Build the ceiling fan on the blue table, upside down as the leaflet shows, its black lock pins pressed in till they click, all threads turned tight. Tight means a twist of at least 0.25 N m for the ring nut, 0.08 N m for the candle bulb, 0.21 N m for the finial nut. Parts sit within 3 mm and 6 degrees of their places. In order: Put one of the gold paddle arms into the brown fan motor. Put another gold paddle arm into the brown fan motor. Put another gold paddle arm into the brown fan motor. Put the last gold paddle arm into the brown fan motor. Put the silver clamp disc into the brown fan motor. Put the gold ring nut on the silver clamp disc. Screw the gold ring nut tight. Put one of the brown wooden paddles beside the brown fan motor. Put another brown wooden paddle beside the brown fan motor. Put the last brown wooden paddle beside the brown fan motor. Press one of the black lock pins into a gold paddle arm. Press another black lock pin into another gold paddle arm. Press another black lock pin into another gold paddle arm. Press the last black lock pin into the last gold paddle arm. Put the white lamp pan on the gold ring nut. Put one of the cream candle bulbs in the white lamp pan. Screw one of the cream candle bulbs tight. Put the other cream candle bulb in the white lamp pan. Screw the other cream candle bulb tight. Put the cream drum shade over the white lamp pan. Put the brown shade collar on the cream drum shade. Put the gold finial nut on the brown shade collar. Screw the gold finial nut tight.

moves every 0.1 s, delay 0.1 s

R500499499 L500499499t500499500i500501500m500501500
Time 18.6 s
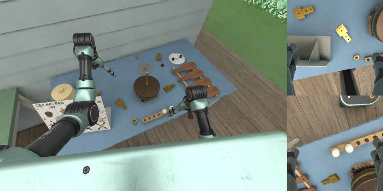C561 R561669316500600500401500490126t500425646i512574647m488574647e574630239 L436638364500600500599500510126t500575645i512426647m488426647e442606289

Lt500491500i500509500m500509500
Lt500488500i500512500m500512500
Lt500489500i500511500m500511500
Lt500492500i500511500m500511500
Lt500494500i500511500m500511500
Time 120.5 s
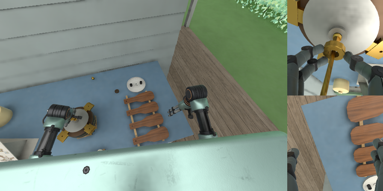C561 R561669316500600500401500490126t500425646i512574647m488574647e574630240 L382679311464591521482515403030t500523644i512473646m488480645e405621219

hold
hold
L501501499
L501503499
L501504499500500499500
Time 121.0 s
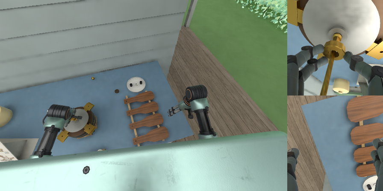C560 R561669316500600500401500490126t500425646i512574647m488574647e574630240 L382680311464591521482515403030t500523644i512473646m488480645e405621220

L501504499
L500504499
L500505499
L501504499
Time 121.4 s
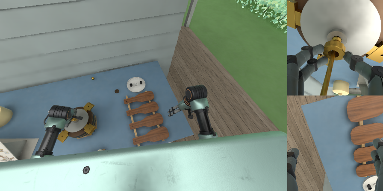C560 R561669316500600500401500490126t500425646i512574647m488574647e574630240 L382682311465591521482515403030t500523644i512473646m488480645e406621220

L501504499t500474490m500522490
L501504499
L501505499
L501504499
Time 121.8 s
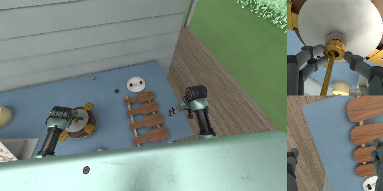C560 R561669316500600500401500490126t500425646i512574647m488574647e574630240 L382685311465591521482515403030t500524645i512474646m488481645e408622220

L500504499i500527490m500520490
L500504499
L501503498t500475490i500526490
L501499499
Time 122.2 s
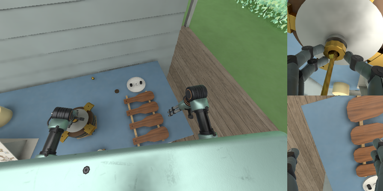C560 R561669316500600500401500490126t500425646i512574647m488574647e574630240 L382687311464591521482515403030t500524645i512474646m488480645e408623220

hold
hold
hold
hold
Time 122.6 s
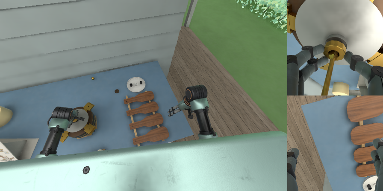C560 R561669316500600500401500490126t500425646i512574647m488574647e574630240 L382687311464591520482515403030t500524645i512474646m488480645e408623221

hold
L499499498501521500500
L498499498501542500500
L498499498500549500500
L498499498500550500500
